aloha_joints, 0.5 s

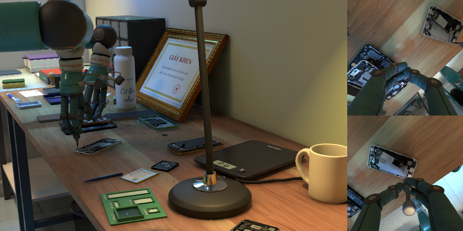R joints 109 53 -80 108 89 -82 -154, 470 -80 66, 1 0 -100, -61 -80 0, 4, tips 0 -11 145, 12 10 146, -12 11 146. L joints 100 38 -64 66 -84 96 -89, 552 70 52, -28 -13 -95, -70 -65 29, 0, tips 0 5 145, 12 -3 147, -12 -5 146. Torso joints 383. Base. Camera 172 -1256 391, 43 87 -25, 90 -45 -2
[1.749, 0.666, -1.121, 1.153, -1.462, 1.673, -1.546, 0.00, 0.000, 0.005, 0.145, 0.012, -0.003, 0.147, -0.012, -0.005, 0.146, 1.901, 0.919, -1.402, 1.881, 1.559, -1.434, -2.679, 0.03, 0.000, -0.011, 0.145, 0.012, 0.010, 0.146, -0.012, 0.011, 0.146, 0.383, 0.000, 0.000, 0.000]

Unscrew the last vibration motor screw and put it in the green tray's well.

[1.750, 0.665, -1.121, 1.152, -1.462, 1.674, -1.547, 0.00, 0.000, 0.003, 0.144, 0.012, -0.001, 0.146, -0.012, -0.004, 0.145, 1.898, 0.918, -1.404, 1.880, 1.556, -1.432, -2.680, 0.00, 0.000, 0.010, 0.134, 0.012, -0.005, 0.139, -0.012, -0.007, 0.138, 0.383, 0.000, 0.000, 0.000]
